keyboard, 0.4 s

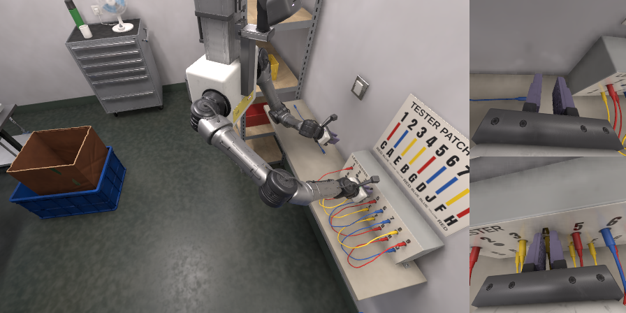R 553 862 500, 86 48 19, 22 -1 -98, 11. L 486 830 790, 88 47 6, 7 0 -100, 21. Base. Camera 1004, -2 77 64, 100 3 0

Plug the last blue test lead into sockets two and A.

R> a1 r2 z15 L> w1
